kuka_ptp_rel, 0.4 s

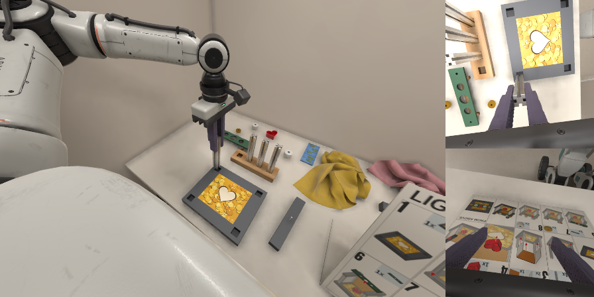R joints -14 112 28 117 -65 91 -145, 353 -367 218, 0 0 -100, 0 100 0, 128. L joints 128 56 -123 114 108 -82 140, 409 271 152, 0 0 -100, -100 1 0, 20. Torso joints 317. Base. Head 36 45. Camera 136 48 489, 57 42 -71, 59 -81 0

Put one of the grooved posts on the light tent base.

L: PTP_REL {A1 -1.21, A2 0.71, A3 -0.04, A4 0.11, A5 -0.18, A6 1.42, A7 -0.46}
L: GRIP(0.4)
